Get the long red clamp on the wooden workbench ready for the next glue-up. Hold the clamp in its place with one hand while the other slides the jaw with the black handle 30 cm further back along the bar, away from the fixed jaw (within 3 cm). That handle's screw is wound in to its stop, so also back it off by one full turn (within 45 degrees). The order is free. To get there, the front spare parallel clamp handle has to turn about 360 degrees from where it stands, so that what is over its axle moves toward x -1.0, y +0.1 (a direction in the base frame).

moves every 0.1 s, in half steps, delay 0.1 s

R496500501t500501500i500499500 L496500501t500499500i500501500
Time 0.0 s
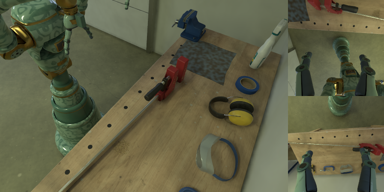C551 R455587374500600500555500584083t500451596i500549597e394563378 L494579427500600500445500416083t500550596i500451597e455564469

R507512502506508493500t500509500i500488500 L507512506496500495500t500490500i500512500
R522532500516520485500t500512500e503524464 L521532511489502487500t500488500e519508548
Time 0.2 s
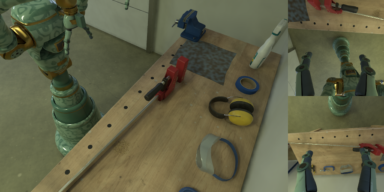C551 R455588374502600502557498582083t500453597i500546597e394563377 L495580428501600499445500416083t500547597i500453597e455563471

R537556501527532476500t500511500i500489500e502546439 L537556518482502477500t500489500i500511500e534520577
R550574502536544471500t500509499i500490499e501566425 L551576521478504470500t500492499i500509499e544538595
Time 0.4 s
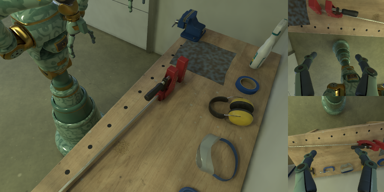C551 R460594374511599511565485574065t500461597i500537597e394568371 L499586429509599493445499417065t500538597i500462597e459565479

R556584502547550471500t500507500i500491500e501572426 L556586523474506465500t500493500i500504500e549558599
R558588501553550471500t500506500i500496500e501572437 L559590524471506464500i500504500e552576595
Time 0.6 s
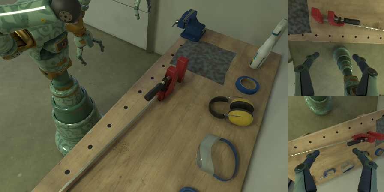C551 R466604374525594524575466557055t500466596i500532597e393576363 L506596431522596483443498418057t500534596i500466597e464571491

R558588501554548474500t500505500i500496500e504580445 L560592526470504462500t500500501i500509500e542582585
R556588502558544479500t500500501i500490499 L561592525472504462500t500487499i500529494e527580573
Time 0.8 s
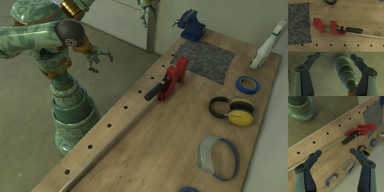C551 R473613374539584536579449534051t500469597i500531597e393584357 L513606434534590472441497419053t500532597i500468597e469580501

R556586502560540483500t500513499i500471493 L561590523472504462500t500499500i500501500e520582563
R554582500561536485500t500501500i500500499e521600470 L561588523472504462500e514578552
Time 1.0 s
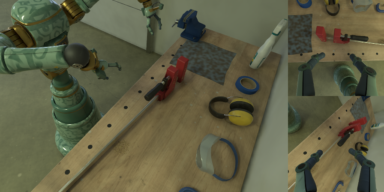C551 R480623375551572548579439509040t500471597i500521596e395593353 L521616436546580462439497421031t500526597i500483595e471589508

R553578503560530487500t500501499i500507500e525620477 L561588523475504463500e510580543
R552578501560526489500e529630491 L558586522475504463500i500492500e507546519
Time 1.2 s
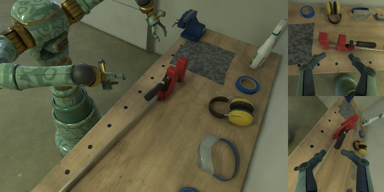C551 R486631375560557556575436485036t500473597i500520596e397605350 L528625438556569454438498422047t500530597i500472597e472598513

R549576500558522490500t500498500i500508501e533630508 L556580521475502465500e504560520
R545572500557518493500e535626525 L548570518479502468500
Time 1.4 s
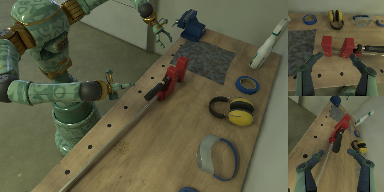C551 R492639375567542562571439465044t500472596i500527596e400619350 L534634440564556447437499423051t500531597i500470597e472603516

R537560502547512494500e537604535 L537556518484502476500
R525544503535508497500e528574534 L523536510489502483500
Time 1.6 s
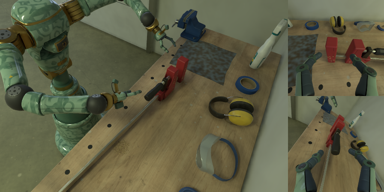C551 R497646375571528565568446450046t500471597i500528597e403631354 L539641442568547443436500423051t500531597i500469597e472609517

R511524502521504498500e518542525 L510518505494500490500
L503506501
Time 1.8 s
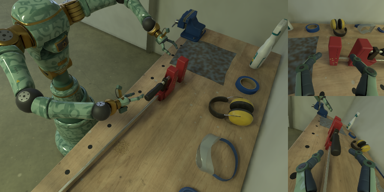C551 R499649375572522566566450444046t500471597i500528597e405636356 L541643443570542442436500423051t500531597i500469597e472612517

hold
hold
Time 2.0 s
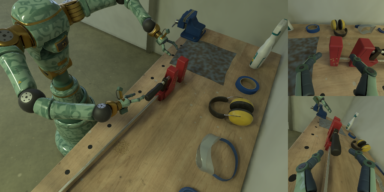C551 R499649375572522566566450444046t500471597i500528597e405636356 L541644443570542442436500423051t500531597i500469597e472612517

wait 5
R494496500 L495496498
L493494498
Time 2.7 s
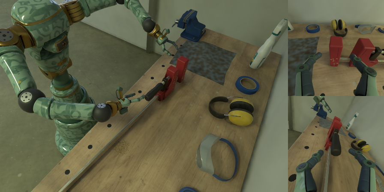C551 R499649375572522566566450444046t500471597i500528597e405636356 L541643443570542442436500423051t500531597i500469597e472612517

hold
hold
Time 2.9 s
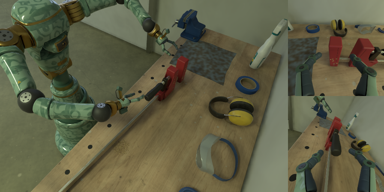C551 R499649375572522566566450444046t500471597i500528597e405636356 L540643443570542442436500423051t500531597i500469597e472612517

hold
R507508506 L506510493
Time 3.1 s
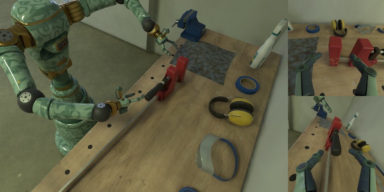C551 R499649375572522566566450444046t500471597i500528597e405636356 L540643443570542442436500423051t500531597i500469597e472612517

R520518514e533520530 L516522485502500499500
R531524520e544518541 L524528478
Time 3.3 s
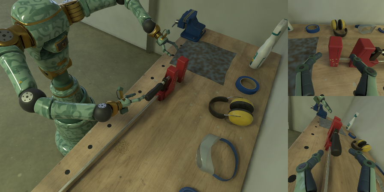C551 R501651377572522566566450444046t500471597i500528597e408638359 L542646441570542443436501423051t500531597i500469597e474612515

R535526525t500505500i500495500 L528528474t500495500i500505500
R537522528t500509499i500486498 L531526471t500491499i500514499
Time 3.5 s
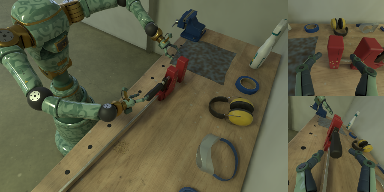C551 R506654379572522566566450444045t500472597i500528597e412639363 L546649438570543443436501423050t500531597i500469597e476613510

R536518531t500504500i500496500 L530524471t500496500i500504500
R528512528t500513497i500481495 L525518477t500487497i500520495
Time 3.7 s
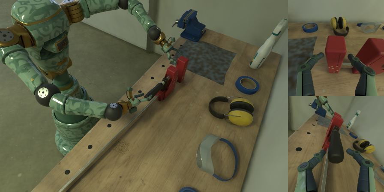C551 R510656383572522566566450444031t500478596i500520596e418639368 L550652435570543443436501423038t500525596i500476597e478615505

R517506521t500505500i500496501 L517512483t500495500i500499500
R506500510t500501500i500499500 L505504490t500498500i500499500
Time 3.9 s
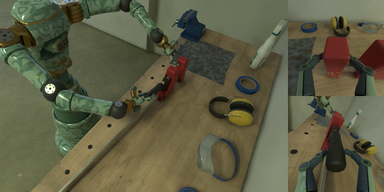C551 R513657385572522566566450444029t500479596i500519596e421639372 L552653434570543443436501423034t500522596i500477596e480615502

Rt500514496i500481494 Lt500488497i500520495
Rt500527487i500464478 Lt500475489i500539479
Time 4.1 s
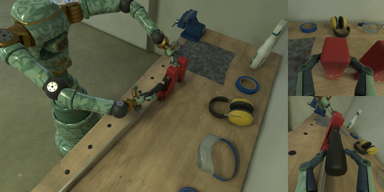C551 R513657385572522566566450444030t500478596i500519596e422638373 L552654433570543443436501423034t500521596i500476596e480616501

Rt500535478i500459465 L497498499t500467480i500546464
Rt500534479i500460467 Lt500468481i500544465
Ri500460466 Lt500468481i500544466
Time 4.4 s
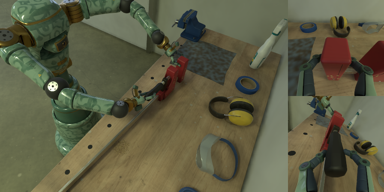C551 R513657385572522566566450444027t500480595i500518595e422638373 L553654433570543443436501423031t500520595i500478596e480616501

hold
Lt500469482i500544467
R496498500497500497500
R494498500481500479500
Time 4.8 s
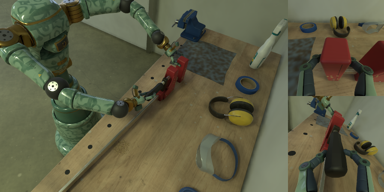C551 R513657385572522566566450445027t500480595i500518595e422638373 L552654433570543443436501423031t500520595i500478596e480616501

R494498500465500460500
R494500500451500440500
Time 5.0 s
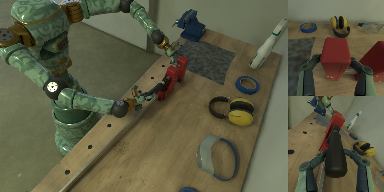C551 R513657385574521564561438450027t500480595i500518595e419641372 L552654433570543443436501423031t500520595i500478596e480616501

R496500500442500428500
R496498500438500423500e489534511
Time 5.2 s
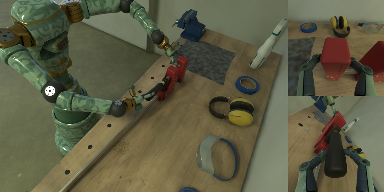C551 R513658386578514561543417464027t500480595i500518595e417646372 L552654433570543443436501423031t500520595i500478596e480616501

R495498498435500422500
R497498497438502423500
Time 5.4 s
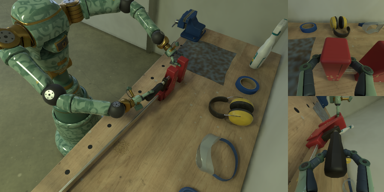C551 R513658386581506559517403486027t500480595i500517595e416649373 L553654433570543443436501423031t500520595i500478596e480616501

R497496497441502426500
R497496497448500439500
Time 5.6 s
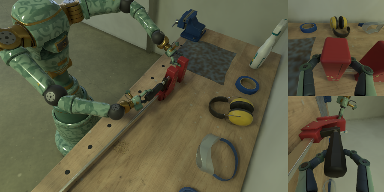C551 R513658385581496558490401508027t500480595i500517595e417652377 L553654433570543443436501423031t500520595i500478596e480616501

R497494499459500451500t500528487i500466479
R496492500478500470500t500510498i500486496
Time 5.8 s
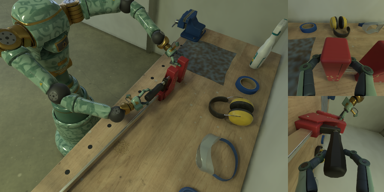C551 R513658385580490559470408526027t500480595i500517595e420651380 L553654433570543443436501423031t500520595i500478596e480616501

Rt500499500i500501500
Rt500498500i500501500
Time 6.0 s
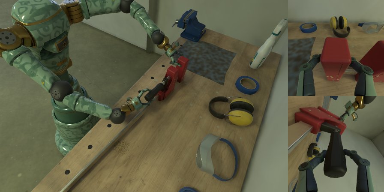C551 R513658385579487560462413531028t500478596i500517596e420650380 L553654433570543443436501423031t500520595i500478596e480616501

R496492500503502503500
R496494500516500519500t500499500i500502500
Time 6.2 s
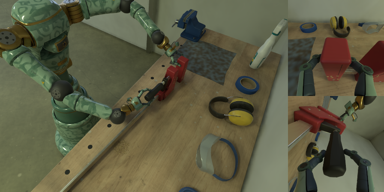C551 R513658385579487560462413531032t500476596i500519596e420650380 L552654433570543443436501423031t500520595i500478596e480616501

R496494500532500537500t500497500i500506501 Lt500470483i500543468
R494494500545500555500t500496500i500507501e483496472
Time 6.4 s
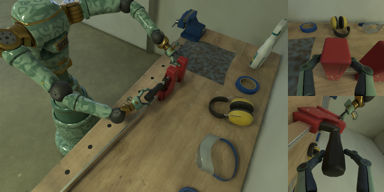C551 R513658385580490559471407524034t500475596i500519596e418651378 L552654433570543443436501423031t500520595i500478596e480616501

R494496500557500570500t500496500
R496496500564500576500t500498500i500504500
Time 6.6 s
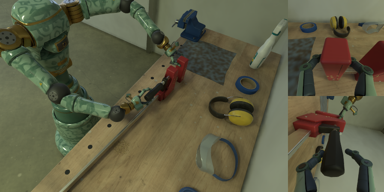C551 R513657385582498558493400506041t500472596i500524597e416650375 L552654433570543443436501423031t500520595i500478596e480616501

R496496501566500580500t500501500i500502500 L497498499
R496496501566500580500e516456485
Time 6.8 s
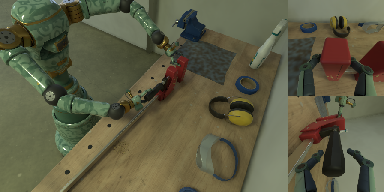C551 R513657385581508558522404482044t500471596i500526597e417647372 L552654433570543443436501423031t500520595i500478596e480616501

R496496500565500578500t500505500i500498500
R497496497559500567500t500509500i500486498
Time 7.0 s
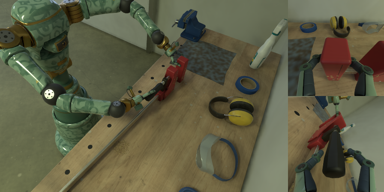C551 R513658385577517561548422460043t500472596i500526597e419642371 L552654433570543443436501423031t500520595i500478596e480616501

R496496500547500555500t500504500i500495500
R494496502526500533500t500505500i500495500
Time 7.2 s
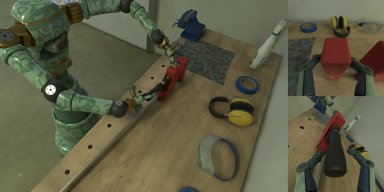C551 R513658385572522565565445447033t500477596i500521596e422638373 L552654433570543443436501423031t500520595i500478596e480616501

Rt500508499i500490498
Rt500522492i500470486
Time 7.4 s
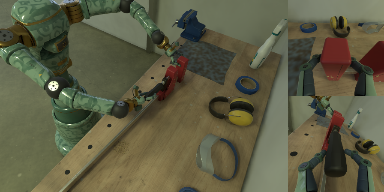C551 R513657385570524567569456443032t500478596i500520596e422638374 L552654433570543443436501423031t500520595i500478596e480616501

Rt500532482i500459469
Rt500532481i500459467
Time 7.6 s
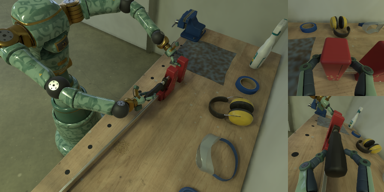C551 R513657385570524567569456443027t500480596i500518596e422638374 L552654433570543443436501423031t500520595i500478596e480616501

R496500500499502496500i500460468
R495500498482502477500i500460467
